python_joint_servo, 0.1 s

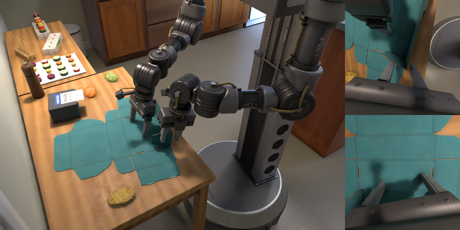R joints 15 -2 -41 77 -2 -76 33, 476 -22 16, 26 4 -97, 16 -99 0, 96. L joints -1 4 -20 101 -36 -84 -37, 402 111 46, 23 -9 -97, -97 4 -24, 41. Torso joints 859. Base. Camera 625 727 707, -27 -71 -65, -93 37 -2
right.servo_j([0.256, -0.031, -0.719, 1.338, -0.027, -1.331, 0.584])
right.gripper.move(0.096)
left.servo_j([-0.014, 0.068, -0.349, 1.766, -0.621, -1.458, -0.638])
left.gripper.move(0.041)
torso.move(0.859)
base.move(0.000, 0.000, 0.000)

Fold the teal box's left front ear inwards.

right.servo_j([0.275, -0.031, -0.760, 1.282, -0.004, -1.307, 0.599])
left.servo_j([0.007, 0.061, -0.411, 1.746, -0.592, -1.463, -0.604])
left.gripper.move(0.034)
torso.move(0.858)
